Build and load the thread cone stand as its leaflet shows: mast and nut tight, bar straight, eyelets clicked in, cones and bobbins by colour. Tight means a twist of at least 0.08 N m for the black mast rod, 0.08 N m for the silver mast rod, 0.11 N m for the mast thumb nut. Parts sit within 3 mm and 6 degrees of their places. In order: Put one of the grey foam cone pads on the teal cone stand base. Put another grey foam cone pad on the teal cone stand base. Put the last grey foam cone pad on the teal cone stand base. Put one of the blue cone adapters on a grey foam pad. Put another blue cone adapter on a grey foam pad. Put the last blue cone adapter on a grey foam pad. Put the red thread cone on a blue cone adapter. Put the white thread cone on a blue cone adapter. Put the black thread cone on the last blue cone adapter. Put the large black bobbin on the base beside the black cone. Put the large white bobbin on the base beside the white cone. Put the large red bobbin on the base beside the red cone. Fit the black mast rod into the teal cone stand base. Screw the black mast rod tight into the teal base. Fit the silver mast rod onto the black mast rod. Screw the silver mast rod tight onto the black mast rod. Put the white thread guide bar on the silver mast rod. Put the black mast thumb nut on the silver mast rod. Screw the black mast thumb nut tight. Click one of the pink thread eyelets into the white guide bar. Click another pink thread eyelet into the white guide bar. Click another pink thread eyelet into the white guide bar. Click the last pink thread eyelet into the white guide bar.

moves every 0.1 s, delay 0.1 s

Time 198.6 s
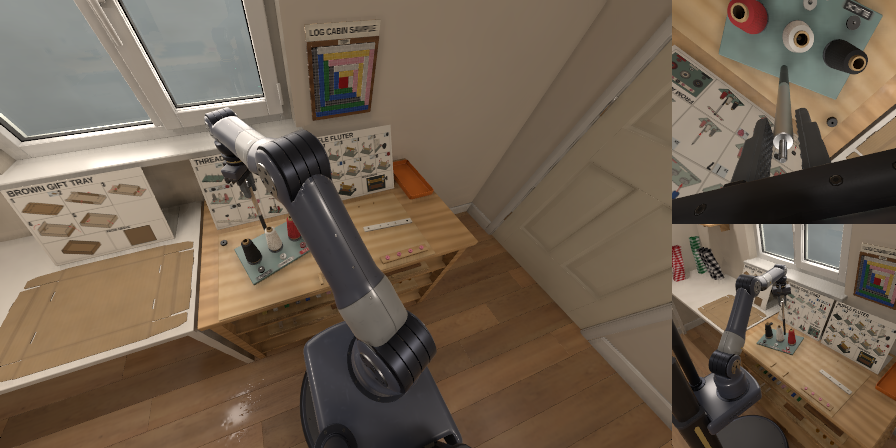C552 R427632387500600500484500401024e480557323

R501499499500468500500
R502499499500489500500
hold
R501499499500500500483
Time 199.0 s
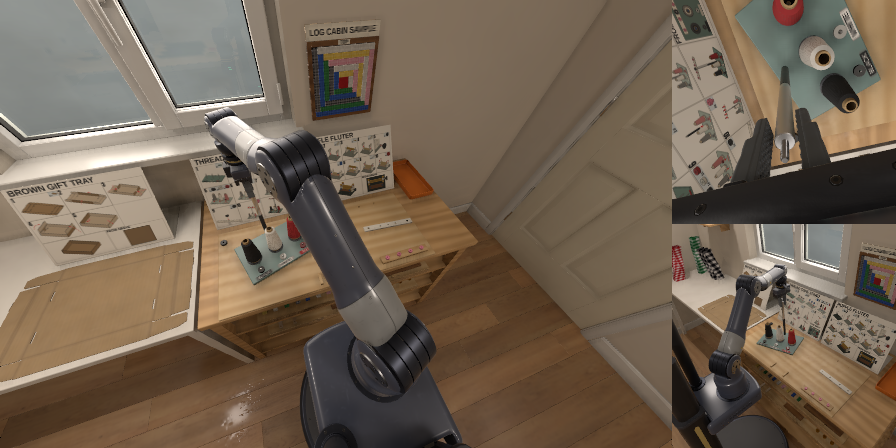C552 R427632387500600500533499406024e480557323

hold
hold
hold
hold
